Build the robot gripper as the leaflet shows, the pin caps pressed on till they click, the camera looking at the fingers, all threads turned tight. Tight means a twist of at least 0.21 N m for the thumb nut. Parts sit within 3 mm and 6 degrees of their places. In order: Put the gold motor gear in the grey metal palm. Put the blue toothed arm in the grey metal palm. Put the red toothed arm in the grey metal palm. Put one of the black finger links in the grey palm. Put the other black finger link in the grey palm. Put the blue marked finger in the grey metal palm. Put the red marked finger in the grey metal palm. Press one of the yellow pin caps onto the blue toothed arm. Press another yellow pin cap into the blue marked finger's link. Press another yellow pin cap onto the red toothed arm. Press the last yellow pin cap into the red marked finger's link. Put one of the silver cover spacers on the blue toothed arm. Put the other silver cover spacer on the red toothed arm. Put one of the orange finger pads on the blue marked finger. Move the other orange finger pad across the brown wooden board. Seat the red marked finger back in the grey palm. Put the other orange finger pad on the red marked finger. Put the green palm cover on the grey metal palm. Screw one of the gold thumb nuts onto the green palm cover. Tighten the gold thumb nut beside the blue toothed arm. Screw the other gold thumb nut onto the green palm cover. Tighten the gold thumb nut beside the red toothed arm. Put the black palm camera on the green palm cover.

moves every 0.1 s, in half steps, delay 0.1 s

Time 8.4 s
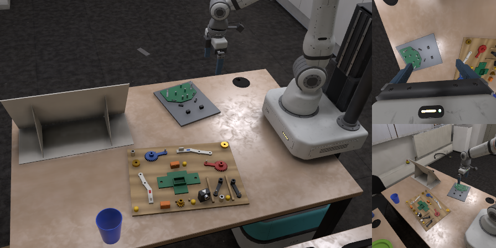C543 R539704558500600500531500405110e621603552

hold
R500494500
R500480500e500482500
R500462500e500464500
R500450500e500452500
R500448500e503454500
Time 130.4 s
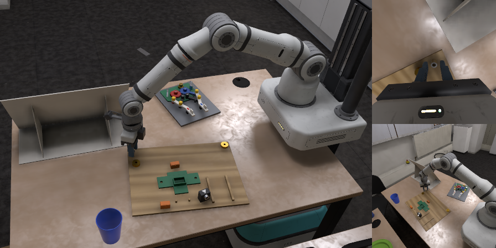C543 R467762493500600500521500598030e537647518

hold
hold
R500500500500500500470
hold
hold
hold
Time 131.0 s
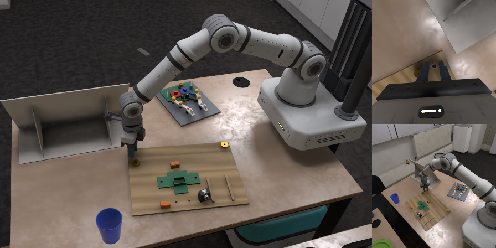C543 R467763493500600500521500598020e536648518

hold
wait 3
R506482500
R517466504500502500500
R548458508500504500500
R583468514500508500500
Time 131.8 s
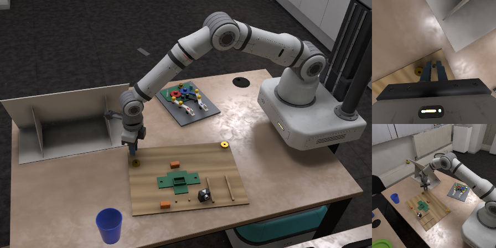C543 R469760493500600500521500598014e538645519

R614478522500512500500
R629484529500514500500
R634486538501518499500
R631486544501520499500
R627488555500520497500
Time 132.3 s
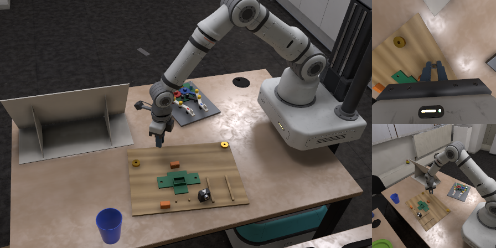C543 R495755499499600500531500595014e550624521

R621488566500520497500
R607488584500520500500
R590488600500520500500
R560488618501520499500
R529488630501520499500
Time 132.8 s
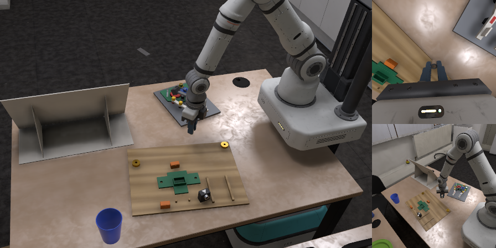C543 R524752518499600499548501588014e563610530

R493488633501520499500
R466488633501520499500
R442488627501520499500
R430490622501520499500
R419490616501518501500
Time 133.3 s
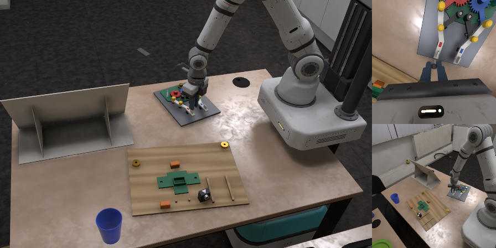C543 R522749550500600499562500578014e563607550

R412490611501518501500
R411492602501516501500
R416496592501514499500
R436504566501510499500
R460512542501506501500
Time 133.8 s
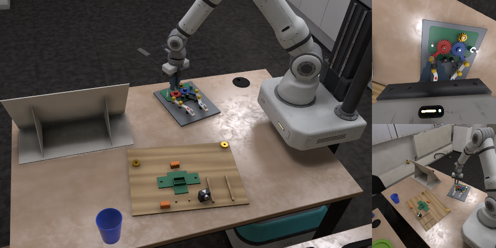C543 R502747576500600500573500568014e556614564

R482512519
hold
hold
hold
hold
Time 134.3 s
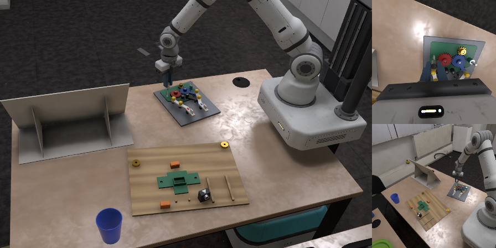C543 R496749582500600500575500566014e553618567

hold
R501502499
R501506499499502499500
R501508499
R500510500
R500510500
R500510500
